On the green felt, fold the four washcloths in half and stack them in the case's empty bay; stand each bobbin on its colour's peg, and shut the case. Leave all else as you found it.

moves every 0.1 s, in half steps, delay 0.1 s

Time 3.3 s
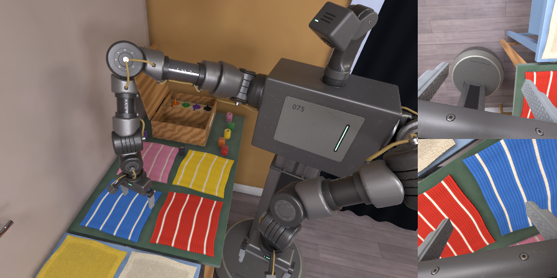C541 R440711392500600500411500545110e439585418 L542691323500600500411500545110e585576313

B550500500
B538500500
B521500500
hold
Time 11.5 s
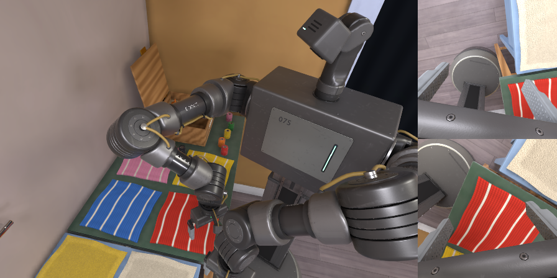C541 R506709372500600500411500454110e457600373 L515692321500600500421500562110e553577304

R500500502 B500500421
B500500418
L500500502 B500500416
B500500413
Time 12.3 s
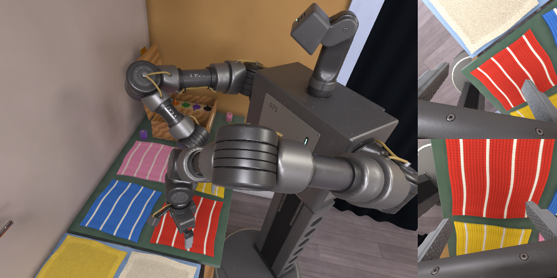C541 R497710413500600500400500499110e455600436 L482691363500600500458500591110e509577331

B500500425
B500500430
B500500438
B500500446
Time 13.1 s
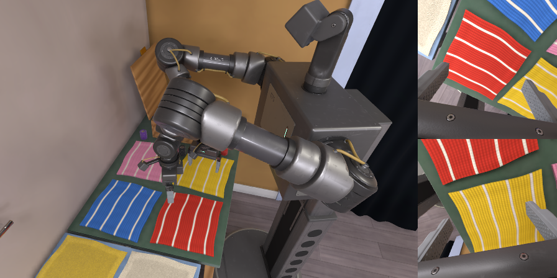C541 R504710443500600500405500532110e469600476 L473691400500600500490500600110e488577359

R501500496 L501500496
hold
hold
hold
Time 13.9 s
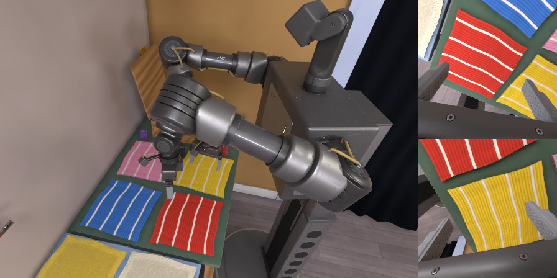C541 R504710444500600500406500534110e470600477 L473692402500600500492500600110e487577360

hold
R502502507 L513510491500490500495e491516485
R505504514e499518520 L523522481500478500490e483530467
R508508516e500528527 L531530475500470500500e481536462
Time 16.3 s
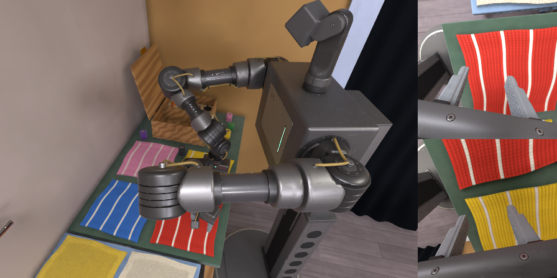C541 R516723431500600500403500524052e471623459 L504721376500600500411500545050e480617332

R519520449500496500494 L530530472500472500495
R520522445500496500500e517542455 L531528475500472500500
R519520449500496500500e517548463 L530526479500472500500e512540478
R515514465 L520518486500480500500e511536482
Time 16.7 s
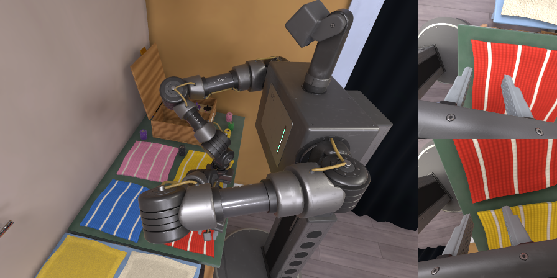C541 R519727421500600500402500522045e475630450 L510727371500600500404500527045e482625327

R506506485 L510508494
hold
hold
hold
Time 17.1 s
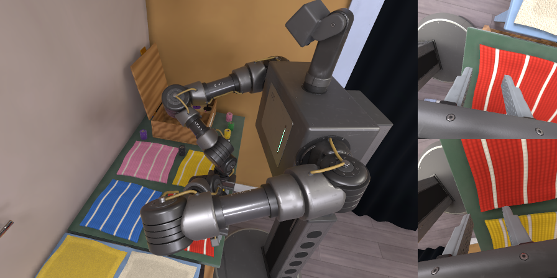C541 R521728418500600500402500521045e475632448 L512728370500600500402500521045e483628325

hold
R497518497 L494520499
R491538496 L488538499
R488550497 L485550501e514548485
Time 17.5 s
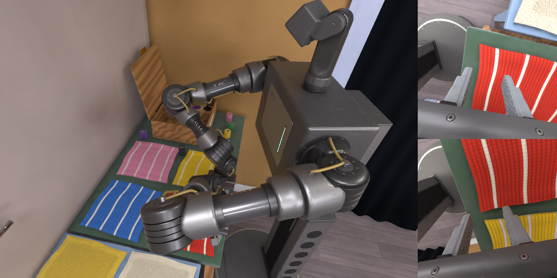C541 R520730417500600500402500521045e476634449 L511730370500600500402500521045e483631324

R488546499 L485546502e517552482
R492540498 L489542501e516546483
R494536499 L490536500e513534489
R497530497 L494530500e509524496
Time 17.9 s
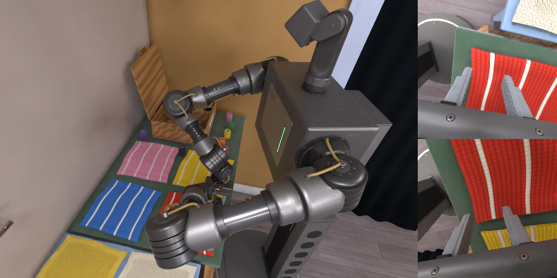C541 R518739417500600500402500521045e477640451 L509739370500600500402500521045e486639322

R498526500e509532515 L496526501e507520498
R498522500e508534518 L498522501e506516500
R500518502e510532519 L500518500e504514499
R500516500e507522512 L500514500e504512501
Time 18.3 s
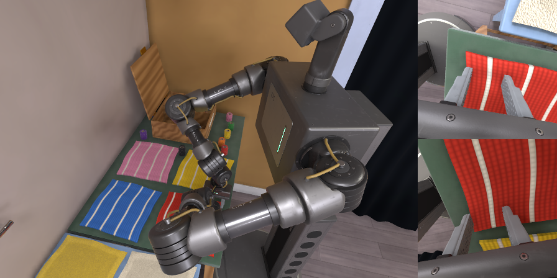C541 R518744417500600500402500521045e478646454 L508744370500600500402500521045e487642321

R500512500 L500512500
R500510498 L500510500
R500506500
R500504500 L500504500
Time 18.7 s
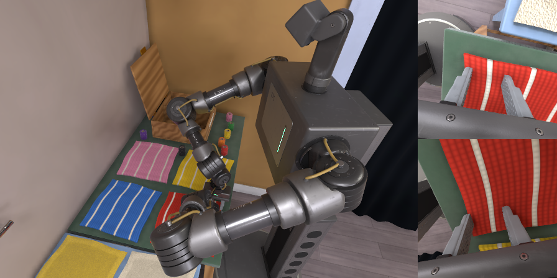C541 R518746417500600500402500521045e479648455 L508746370500600500402500521045e488644321

hold
hold
R500504500500500500494 L500504500500500500494
hold
L500504500500500500494
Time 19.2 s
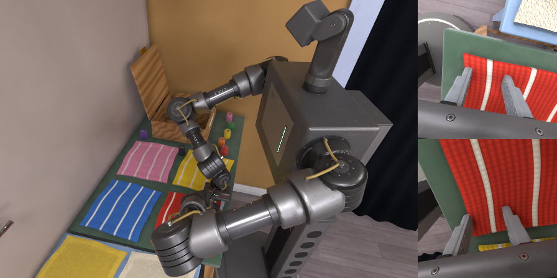C541 R518746417500600500402500521040e479648455 L508746370499600500402499521042e488644321

hold
R500502500500500500494 L502504500500500500494
hold
R500504500500500500494 L502504499500500500494
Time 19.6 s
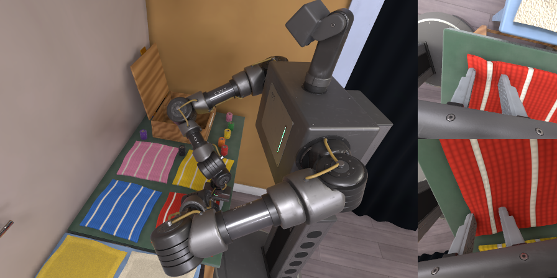C541 R518746417500600500402500521034e479648455 L508746370499600500402499521035e488644322

hold
R500502500500500500494 L500504500500500498494
hold
L500504500
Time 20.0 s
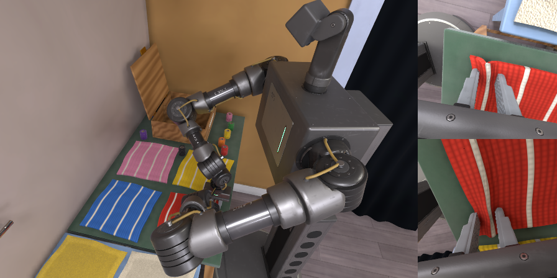C541 R518746417499600500402499521024e479648455 L508746370500600500402500521025e488644321

hold
R500504500500500498495 L500504500500500500494
hold
hold
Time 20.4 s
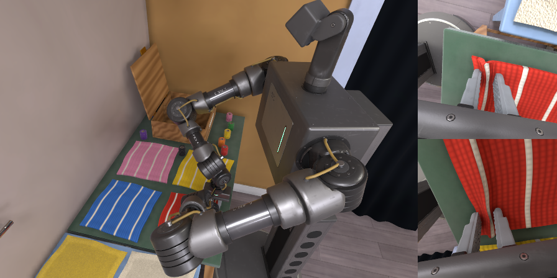C541 R518746417500600500402500521020e479648455 L508746370500600500402500521019e488644321

hold
R500502500500500500493 L502504499500500500494
hold
hold
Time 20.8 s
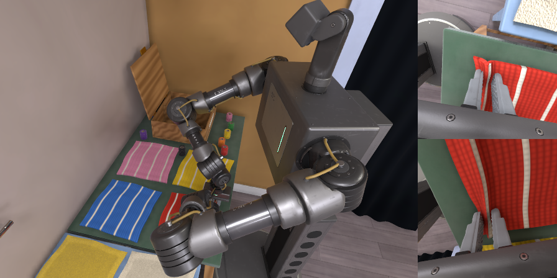C541 R518746417500600500402500521014e479648455 L508746370499600500402499521014e488644321

hold
R502504500500500500493 L502504499498500500493
R502504500500500500493 L502504499498500500493
hold
hold
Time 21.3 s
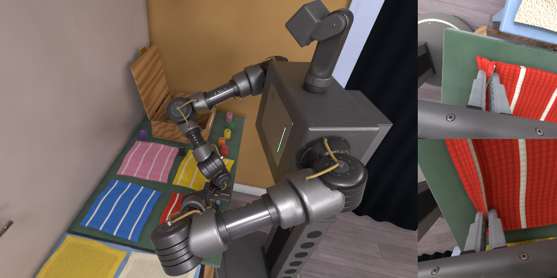C541 R517746417499600500402499521006e479648455 L508746370499600500402499521007e488644322

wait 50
R502490500 L498492500
R500478500 L498478500
R496468499 L494468499
R494466500 L494466500
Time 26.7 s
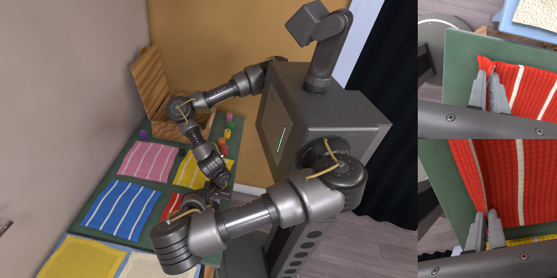C541 R517743417500600500402500521005e478646455 L507743370500600500402500521006e487641322

R492466500 L491466502
R491468504 L489466501500500498500
R489468503499500496500 L485466502499500496500
R484466504498500491500 L483466504498500491500
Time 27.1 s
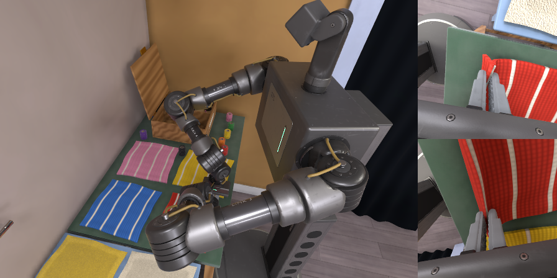C541 R516736417500600500402500521005e476641456 L505736370501600500402501521006e485636321

R476464504499500489500 L478466505498500491500
R472466505499500489500 L474468506499500489500
R469470507498500491500 L469470507499500489500
R468476506497500489500 L467474508497500489500
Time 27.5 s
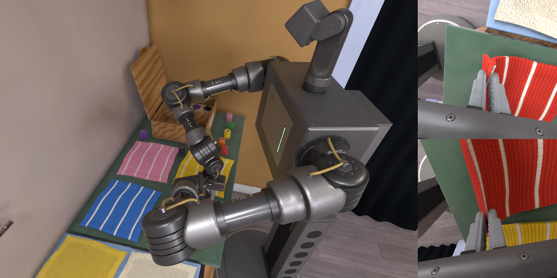C541 R511731418507600499402507521005e474636461 L501731371506600499403507521006e484631321

R467482508497500487500e491474543 L465480508497500489500
R465486508497500487500e491476543 L465486508497500487500
R465488510496500484500e494478540 L463488507498500485500
R463492507496500484500e497486538 L465492508496500484500
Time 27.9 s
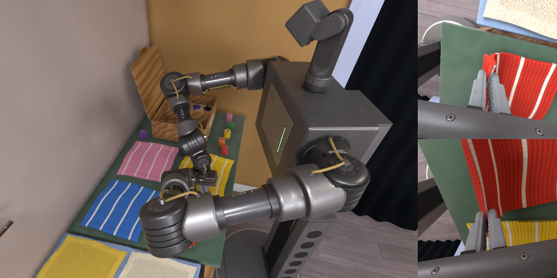C541 R504727419516599497404516521005e472630471 L494727373516599497404516521006e483626324

R459492508496500484500e498488541 L461492509496500484500
R463496509498500485500 L463496509497500487500
R473496508 L474496506498500491500
R489498503499500496500 L489498501499500496500
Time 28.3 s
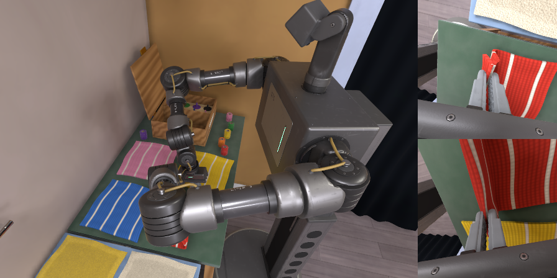C541 R497726421525597495406526520005e471628477 L487726375525597495405525521006e481624329

hold
L500500498
hold
hold
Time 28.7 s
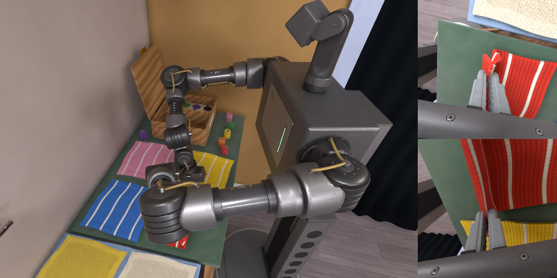C541 R497726421525597494406526520005e471628477 L487725374525597495406526521006e481624329

hold
hold
hold
R487508501499500496500 L487510501499500496500
R472518503500500492500 L477518502498500491500
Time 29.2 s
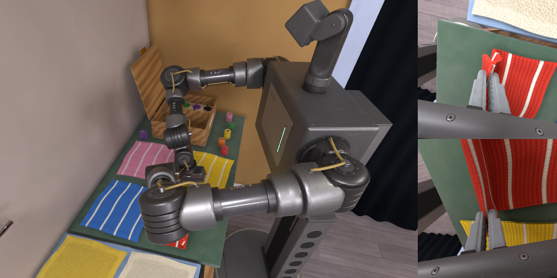C541 R497726421525597494406526520005e471628477 L487726374525597495406526521006e481624330

R464524505499500489500 L468524504499500489500
R466524506498500491500 L468524506498500491500
R470524505496500491500 L470524503498500491500
R472524503498500491500 L475522502496500491500
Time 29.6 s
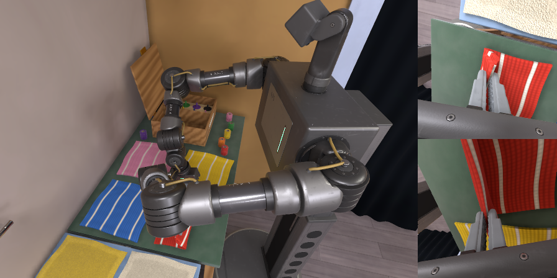C541 R490730422531595493407532520005e472631478 L481730375531595494407532520006e481628337

R474524504498500491500 L477522502498500491500
R476524504498500491500 L478524505498500491500
R478524505498500491500 L481526503498500493500
R479524503498500493500 L481526503498500493500
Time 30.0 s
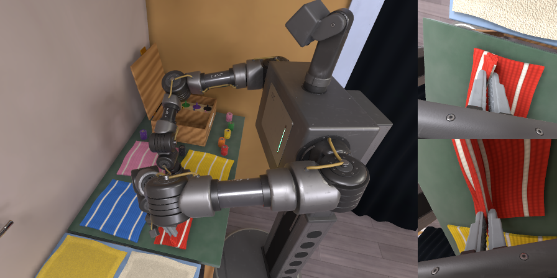C541 R486735423537592492410538519005e473634476 L476735376537592492410538520006e482632346

R481524501500500494500 L481526501498500493500
R483526502500500494500 L484526500498500493500
R485526502498500493500 L485526501498500493500
R487524503498502493500 L487524501498500493500
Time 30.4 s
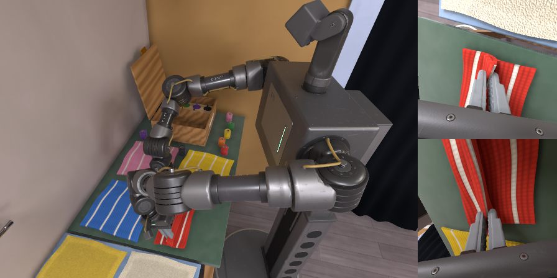C541 R482739423542590491412543519005e473638473 L473740376542590491412543519006e484638356

R493516502 L489516503
L495506503
hold
hold
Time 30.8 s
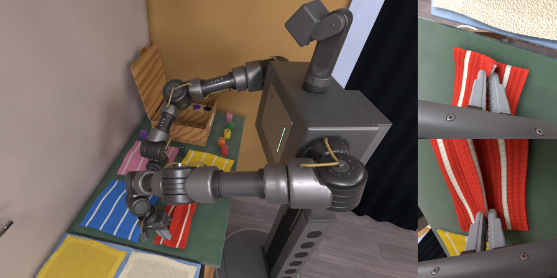C541 R481742423544589490413545519005e474639472 L471742377544589490413545518006e486641361

hold
R498500500500500500504 L498500500502500500503
R498500500501500502511 L498498500501500502511
R498498500 L498496500
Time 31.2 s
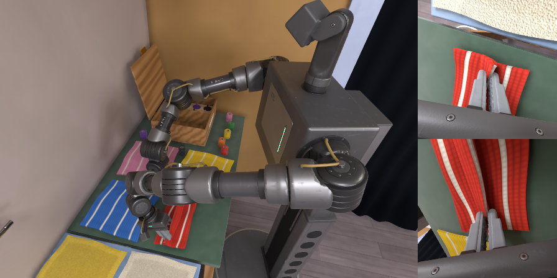C541 R481742423544589490413545519011e474639472 L471742377544589491413545519006e486641360

R498494500501498504509 L498494500501500504515
R496492501 L498492501
R496492501 L496492501
R498496501500500502500 L498496501500500502500
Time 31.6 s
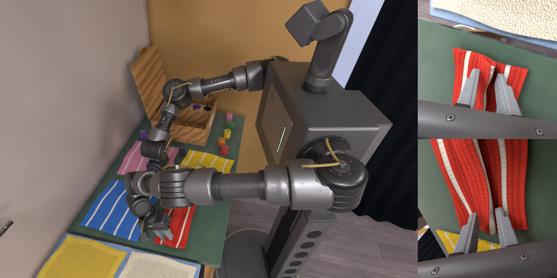C541 R480741423542590491412543519025e474638472 L471741376542591491412543519025e485639358

hold
hold
hold
R502498500503500511510 L500500500502500509510
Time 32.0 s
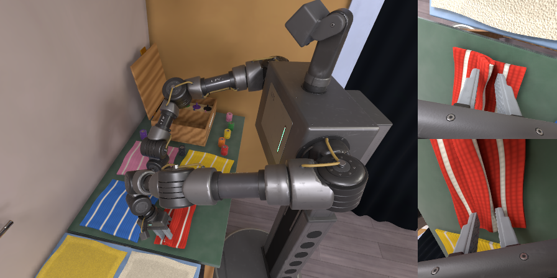C541 R480741423541591491411542519025e473638473 L470741377541591491411542519025e485638358

R502496500505500522520 L498498500505500520520
R502496499505502528500e495482513 L496496499507500529500
R503498497505502528516 L496496501507500531530
R500498498507500529500 L498498501507500531500
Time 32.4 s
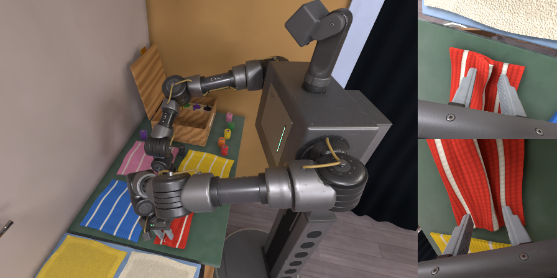C541 R480740423529596494407529520052e473635475 L470741376529596494407529520047e482634344

R500502500507500529500 L497502503507500529500
R500508502506500526500 L498508501506500526500
R502516500505500522500 L500514502505500522500
R502520500505500520500 L502520500505500520500
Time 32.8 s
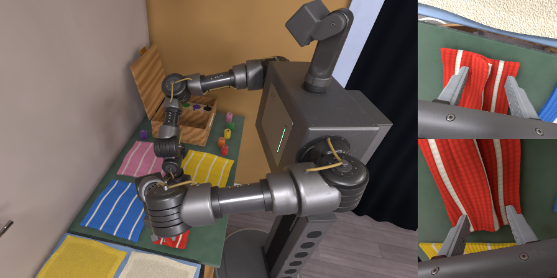C541 R480741423511599498403511521055e473635474 L469741377510599497403511521056e483634335

R500520500503500519500 L500518498506500518500
R498512500503500513500 L498514500503500513500
R496506501 L496506501
R491500502 L491502502
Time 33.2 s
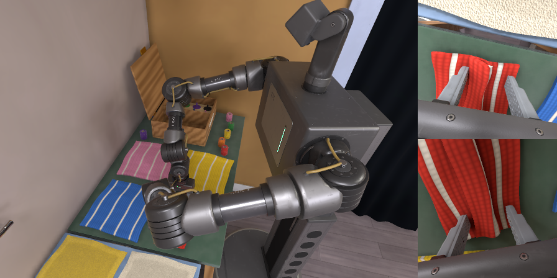C541 R480744423500600500402500521055e473637471 L469744377500600500402500521056e483635332

R486502505 L487500503
R481500503 L483500504
R478500505 L478500505
R474500506 L474500506
